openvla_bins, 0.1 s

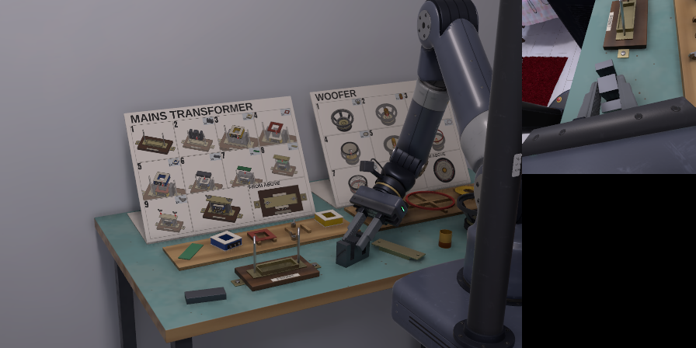R 197 141 1534, -57 76 -31, -69 -24 68, 28. Base. Camera 689, 0 -94 -33

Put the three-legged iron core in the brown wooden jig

128 125 127 128 128 128 40 128 128 128
